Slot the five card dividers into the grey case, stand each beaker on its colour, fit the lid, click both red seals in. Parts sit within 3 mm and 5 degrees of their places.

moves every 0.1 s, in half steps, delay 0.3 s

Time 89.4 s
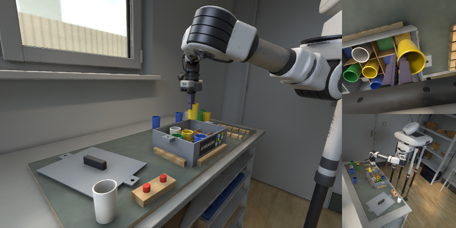C513 R524537443503600503567496574005e519475350

R498562501
R500584500
R501582502
R501566502
R500546500
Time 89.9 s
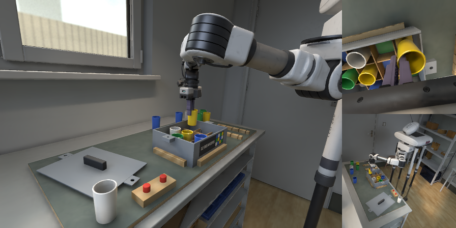C513 R523547443503600503567496574005e518478351

R502530499500500500511
R500514500
R500506500
hold
hold
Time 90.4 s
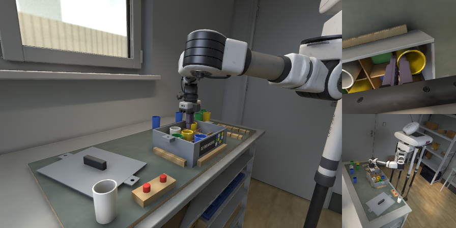C513 R524560443503600503567495574005e517486352

hold
hold
hold
R500486500
R500470500
R500448500
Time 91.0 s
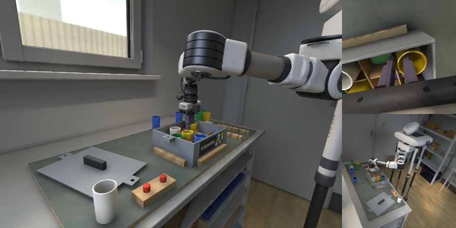C513 R524561443504600503567495574016e517486352

R497430503500502500508
R482436513498512501500
R467456529498520501500
R452482542498528501500
R443500547497534503500
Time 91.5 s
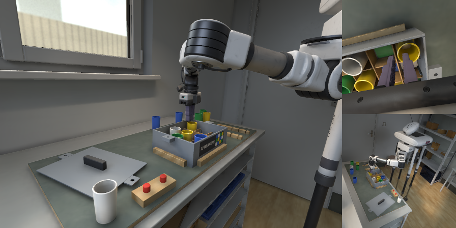C513 R523549443503600503568496573016e518481351

R440508550498536504500
R440510550498536504500
R440510550498536504500
R440510552498536504500
R440512552500534503500
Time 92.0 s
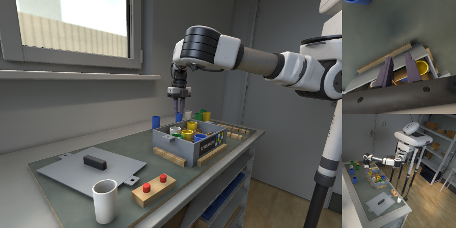C513 R509546455502600500586498550024e516481363

R440512550501534504500
R443512547500534506500
R449512542500530506500
R464512531501522504500
R479510518501514502500
